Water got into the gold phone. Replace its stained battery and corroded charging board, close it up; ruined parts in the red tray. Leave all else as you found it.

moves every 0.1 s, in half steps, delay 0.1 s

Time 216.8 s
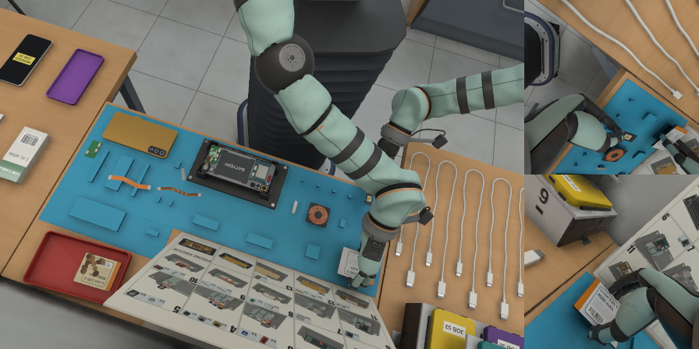C568 R562671269499600497470497405053t513507605i518572605m503573606e512601335 L572670310457506410505401491000t514465604i515456605m505462552e641593346

R490456508
R478460519
R462466531
R443480546
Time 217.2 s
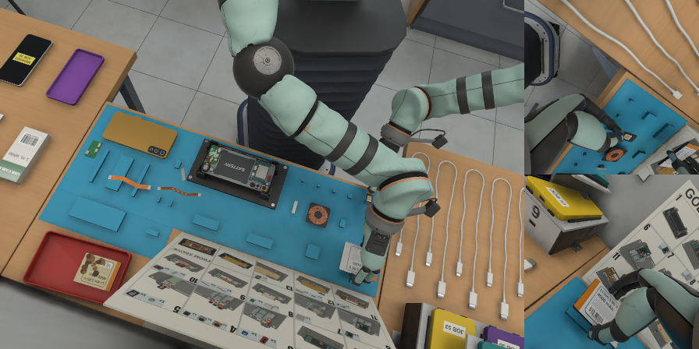C568 R558663272500600497470497405053t513507605i518572605m503573606e499600331 L572670310457506410505401491000t514465604i515456605m505462552e641593346

R429494557e405510499
R421498561e405508505
R420498563e408508512
R420498565e412506518
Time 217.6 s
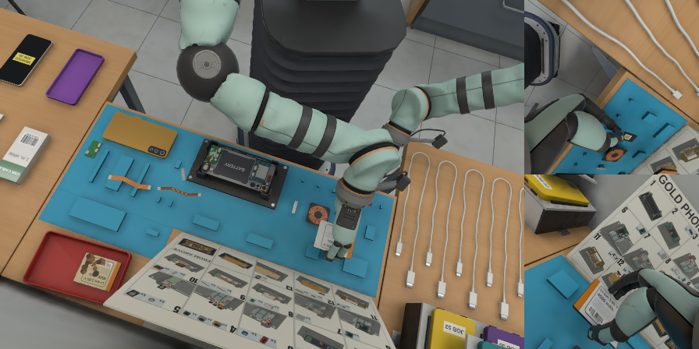C568 R543661284500600496470497405053t513507605i518572605m503573606e478603332 L572670310457506410505401491000t514465604i515456605m505462552e641593346

R420500565e415504523
R420500563e418502527
R420500563e421496530
R420500565
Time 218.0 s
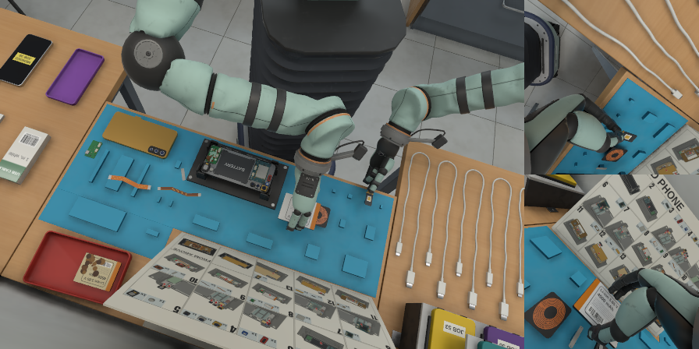C568 R525661297500600497470497405053t513507605i518572605m503573606e458603338 L572670310457506410505401491000t514465604i515456605m505462552e641593346

R420500565
R420500565
R422500563
R429504557e440478542
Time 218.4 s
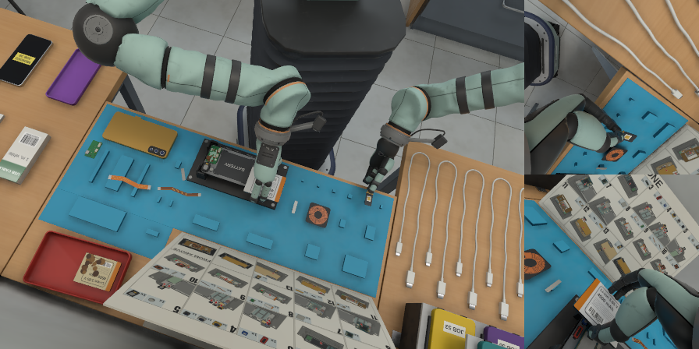C568 R508661311500600497470497405053t513507605i518572605m503573606e441600349 L572670310457506410505401491000t514465604i515456605m505462552e641593346

R440510551e453480537
R459520536e472494529
R478526519e489504517
R492518508
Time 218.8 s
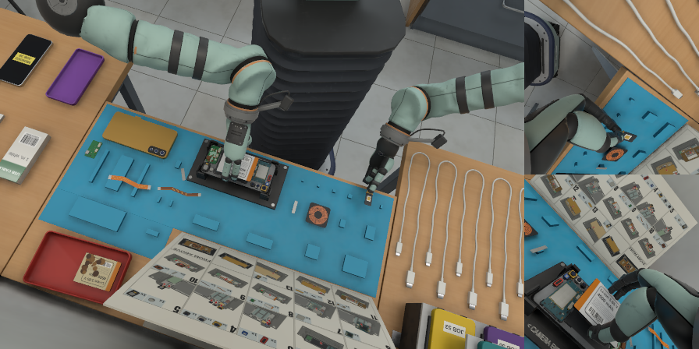C568 R496665320500600497470497405053t513507605i518572605m503573606e433598355 L572670310457506410505401491000t514465604i515456605m505462552e641593346

hold
hold
hold
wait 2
R504496501
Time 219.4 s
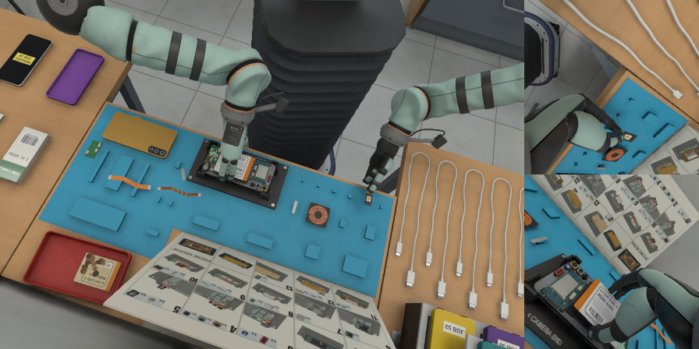C568 R496667321500600497470497405053t513507605i518572605m503573606e433598355 L572670310457506410505401491000t514465604i515456605m505462552e641593346

hold
hold
hold
R501504504498500502500
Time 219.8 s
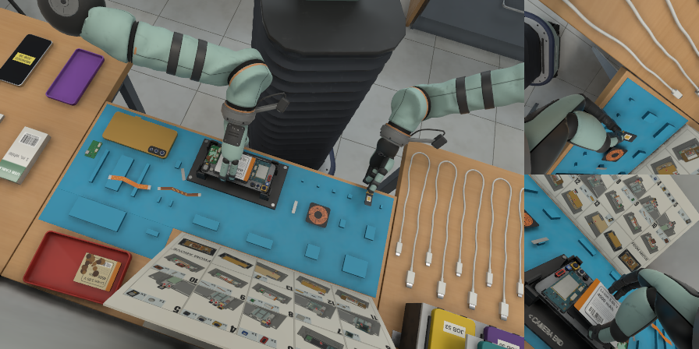C568 R496667321500600498470497405053t513507605i518572605m503573606e434598355 L572670310457506410505401491000t514465604i515456605m505462552e641593346

R499512504497498505500
R499512504497498505500
R500506502
R500502502
